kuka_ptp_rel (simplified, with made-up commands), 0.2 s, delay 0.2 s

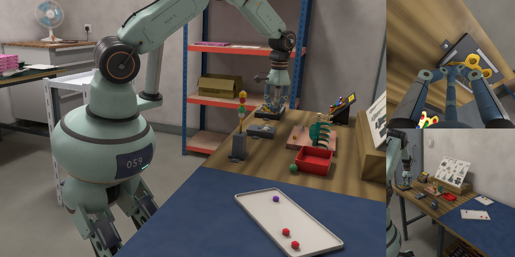R joints -64 42 81 -11 53 -49, 230 529 843, -1 1 -100, -50 86 1, 0, tips 0 -6 146, 7 4 147, -6 5 147. Torso joints 199. Base. Camera 774 -633 1172, -60 73 -32, 77 64 2

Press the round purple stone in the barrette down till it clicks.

PTP_REL {A1 -0.14, A2 -1.11, A3 -0.03, A4 0.15, A5 1.15, A6 -0.13}
GRIP(5.0)
SET_thumb({thumb_x 0.0, thumb_y -5.6, thumb_z -0.2})
SET_index({index_x 4.8, index_y 2.0, index_z -0.7})
SET_middle({middle_x -5.2, middle_y 2.2, middle_z -0.4})
